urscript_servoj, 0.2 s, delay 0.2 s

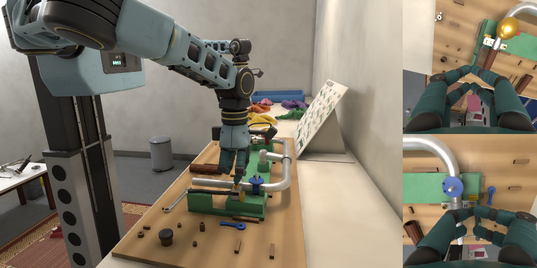R joints 91 33 -115 96 -92 66 -26, 466 -135 103, 0 0 -100, -2 -100 0, 0, tips 1 4 131, 19 13 106, -19 12 105, -19 -13 105. L joints 78 84 -84 114 -93 85 -45, 403 368 205, 0 0 -100, 25 -97 0, 0, tips 19 7 130, 19 -5 130, -19 -6 130, -19 8 130. Torso joints 750. Base. Camera 563 -676 364, -30 92 -26, 95 30 -6
servoj([1.5817, 0.5720, -2.0012, 1.6685, -1.6097, 1.1500, -0.4511]) # right
rq_move(255) # right
set_thumb([0.001, 0.004, 0.131]) # right
set_index([0.019, 0.013, 0.106]) # right
set_middle([-0.019, 0.012, 0.105]) # right
set_ring([-0.019, -0.013, 0.105]) # right
servoj([1.3592, 1.4581, -1.4616, 1.9948, -1.6299, 1.4886, -0.7792]) # left
rq_move(255) # left
set_thumb([0.019, 0.007, 0.130]) # left
set_index([0.019, -0.005, 0.130]) # left
set_middle([-0.019, -0.006, 0.130]) # left
set_ring([-0.019, 0.008, 0.130]) # left
set_torso([0.750])
set_base([0.000, 0.000, 0.0000])

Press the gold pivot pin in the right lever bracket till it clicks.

servoj([1.5666, 0.5665, -2.0092, 1.6550, -1.6159, 1.1408, -0.4548]) # right
set_thumb([0.001, -0.003, 0.133]) # right
set_ring([-0.019, -0.012, 0.106]) # right
servoj([1.3607, 1.4553, -1.4604, 1.9922, -1.6288, 1.4915, -0.7793]) # left
rq_move(254) # left
set_thumb([0.019, 0.005, 0.130]) # left
set_index([0.019, -0.002, 0.129]) # left
set_middle([-0.019, -0.002, 0.129]) # left
set_ring([-0.019, 0.004, 0.129]) # left
set_base([0.000, 0.000, -0.0003])
